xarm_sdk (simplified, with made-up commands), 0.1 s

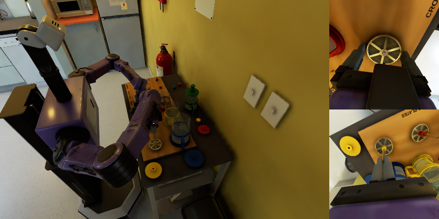R 405 -134 141, 0 0 -100, 17 99 0, 5. L 402 145 26, 0 0 -100, -100 -1 0, 94. Base. Camera 321 -675 818, 19 69 -70, 96 -29 -3
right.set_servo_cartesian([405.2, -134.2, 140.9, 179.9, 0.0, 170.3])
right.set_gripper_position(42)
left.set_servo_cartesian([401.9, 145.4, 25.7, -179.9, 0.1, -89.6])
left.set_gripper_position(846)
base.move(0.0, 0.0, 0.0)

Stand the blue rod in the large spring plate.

right.set_servo_cartesian([405.5, -134.1, 140.8, 179.9, 0.0, 134.8])
right.set_gripper_position(0)
left.set_servo_cartesian([404.0, 148.4, 48.6, -179.9, 0.1, -88.6])
base.move(0.1, 0.0, 0.0)
